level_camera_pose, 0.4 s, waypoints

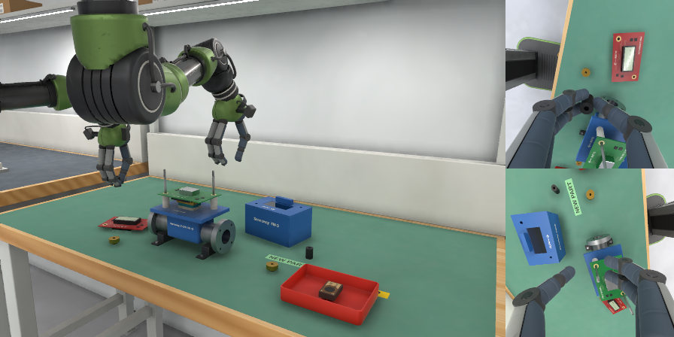R -56 165 916, -1 100 1, -68 0 -73, 42, tips 0 -30 146, 12 29 146, -12 29 146. L -346 230 955, 0 100 1, 34 -1 94, 7, tips 0 12 145, 12 -10 146, -12 -13 147. Base. Camera 404, 0 21 98, 100 0 0
R486541479499600501432500427042t500500500i500500500m500500500 L414558489500600501534499594007t500500500i500500500m500500500 B500500500

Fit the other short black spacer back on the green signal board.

R518562471500600500418500443042i500501500m500501500 L432540488500600500546500589000t500493498i500506498m500507498
